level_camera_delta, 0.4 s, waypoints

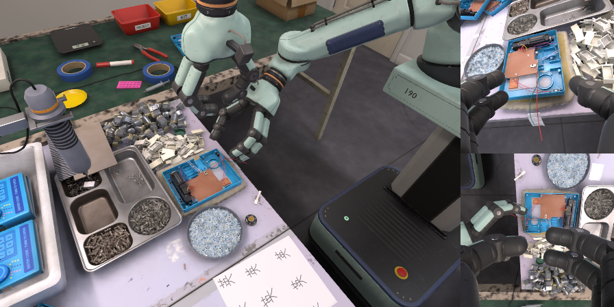R -15 340 423, 0 100 0, -87 0 -50, 19, tips 0 -23 159, 15 19 160, -15 19 160. L 7 506 483, -58 59 -56, -55 23 81, 84, tips 0 54 177, 15 -52 178, -15 -52 178. Camera 582, 2 75 66, 100 -3 0

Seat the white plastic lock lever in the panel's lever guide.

R544531463500520503494t500504500i500499501m500499501 L490519491500500500497t500498500i500500500m500500500
